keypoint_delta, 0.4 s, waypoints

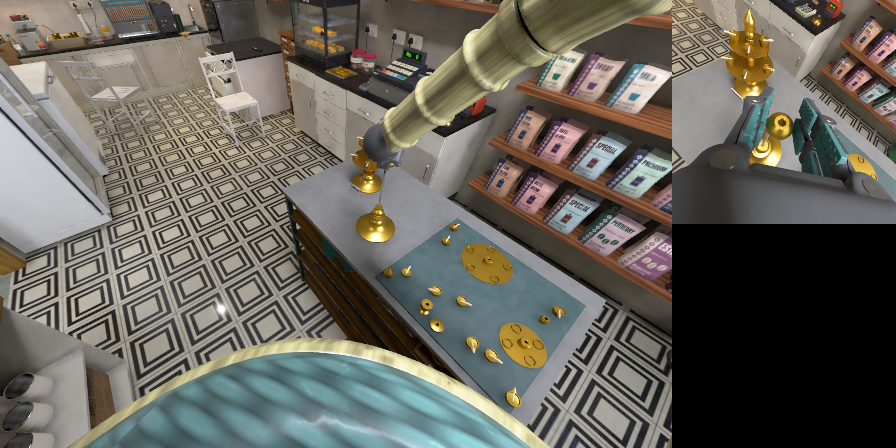R 173 445 688, 30 62 73, 93 -1 -38, 35. Base. Camera 1647, 0 74 67, 100 0 0

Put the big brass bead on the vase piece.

R490510505533500487467501514 B500500500
